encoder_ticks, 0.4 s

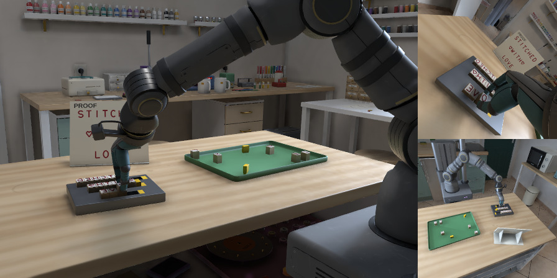R joints -49 34 4 88 -47 46 91, 445 367 42, 0 4 -100, 99 -13 -1, 7, tips 13 25 104, 13 53 105, 6 38 53. Torso joints 447. Base. Camera -278 638 307, 82 -53 -22, -54 -84 1
1489,2434,2094,3051,1510,2574,3078,7,13,25,104,13,53,105,6,38,53,447,0,0,2048

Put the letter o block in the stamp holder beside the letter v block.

1486,2447,2091,3046,1505,2569,3086,0,14,39,100,15,41,101,6,38,53,447,0,0,2048
